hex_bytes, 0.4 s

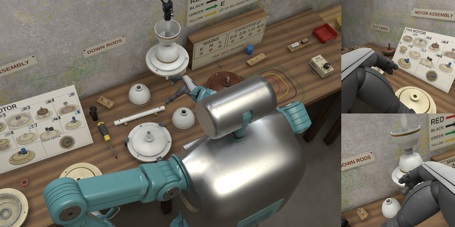R 10 1271 917, -79 60 9, 12 2 99, 91, tips 15 -12 123, 19 106 124, 4 83 122. L -270 1343 494, 4 67 74, 98 11 -15, 96, tips 15 12 123, 21 -106 124, 4 -106 125. Base. Camera 2452, 1 84 53, 100 -1 0

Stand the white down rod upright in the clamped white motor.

80080080080080080041B8008008007EE80080081B73A654800800800800800800000800800800800800800800800800800800800
